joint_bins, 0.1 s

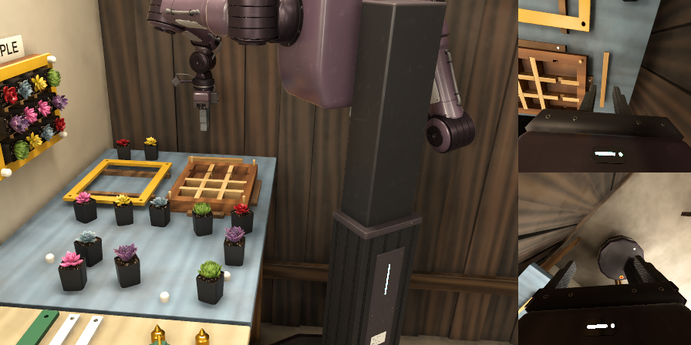R joints -29 6 10 141 24 -114 41, 277 -304 972, 0 0 -100, -93 -36 0, 110. L joints 89 18 -110 64 -71 8 16, 578 129 943, 0 0 -100, 85 -52 0, 30. Torso joints 829. Base. Camera -791 679 1411, 80 -44 -40, -48 -88 2

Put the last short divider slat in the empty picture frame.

128 128 128 128 128 128 128 255 121 124 127 125 133 124 130 70 128 128 128 128
